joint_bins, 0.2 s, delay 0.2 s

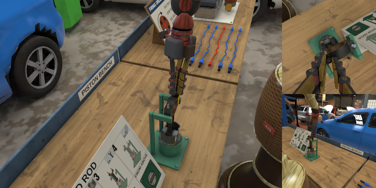R joints 16 3 35 94 15 44 -139, 571 -104 291, 14 15 -98, 92 36 18, 12. Torso joints 303. Base. Camera 845 473 814, -20 -73 -65, -95 30 -5

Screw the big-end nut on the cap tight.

127 128 125 132 127 125 210 14 128 128 128 128
